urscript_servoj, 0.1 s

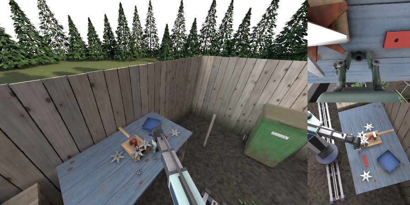R joints -28 84 110 106 0 -84 -33, 644 315 15, 0 0 -100, 87 -49 0, 42. Torso joints 663. Base. Camera 43 192 840, 85 21 -48, 24 -97 0
servoj([-0.4876, 1.4662, 0.110, 0.106, 0.0003, -1.4656, -0.5676])
rq_move(144)
set_torso([0.663])
set_base([0.000, 0.000, 0.0000])

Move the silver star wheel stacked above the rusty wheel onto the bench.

servoj([-0.4876, 1.4987, 0.109, 0.105, 0.0002, -1.4979, -0.5676])
rq_move(133)
